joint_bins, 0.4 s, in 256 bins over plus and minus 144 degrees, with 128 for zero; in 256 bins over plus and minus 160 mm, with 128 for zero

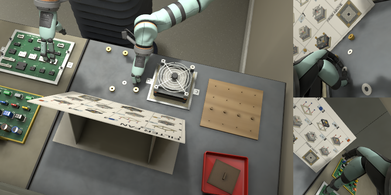R joints 121 25 -119 104 -126 59 -81, 462 15 244, 0 0 -100, 100 0 0, 81, tips 13 -10 103, 18 89 104, 3 90 105. L joints 7 41 -39 111 27 -76 77, 386 230 0, 0 0 -100, -100 -6 0, 5, tips 15 -26 90, 15 -50 91, 6 -37 58. Torso joints 375. Base. Camera 841 386 933, -38 -10 -92, -25 97 0

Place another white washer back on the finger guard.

128 128 128 128 128 128 128 255 128 128 128 128 128 128 128 128 128 129 130 130 134 133 121 130 5 128 128 128 128 128 128 128 128 128 128 128 128 128
